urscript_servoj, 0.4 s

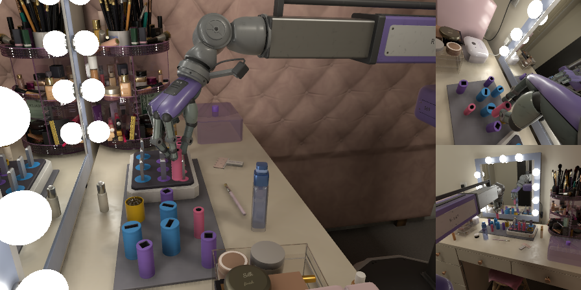R joints -5 92 200 23 -62 -39, 806 140 177, 0 1 -100, 78 63 1, 13, tips 15 33 121, 23 61 123, 6 61 122, -8 29 65, -17 31 56. Torso joints 612. Camera 816 745 447, -13 -91 -40, -99 14 0
servoj([-0.0829, 1.6079, 0.200, 0.3993, -1.0780, -0.6883])
rq_move(219)
set_thumb([0.015, 0.033, 0.121])
set_index([0.023, 0.061, 0.123])
set_middle([0.006, 0.061, 0.122])
set_ring([-0.008, 0.029, 0.065])
set_little([-0.017, 0.031, 0.056])
set_torso([0.612])

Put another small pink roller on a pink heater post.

servoj([0.0595, 1.6118, 0.180, 0.4227, -1.1065, -0.7465])
rq_move(254)
set_thumb([0.016, 0.050, 0.115])
set_index([0.022, 0.052, 0.120])
set_middle([0.006, 0.051, 0.118])
set_ring([-0.008, 0.028, 0.063])
set_little([-0.016, 0.031, 0.057])
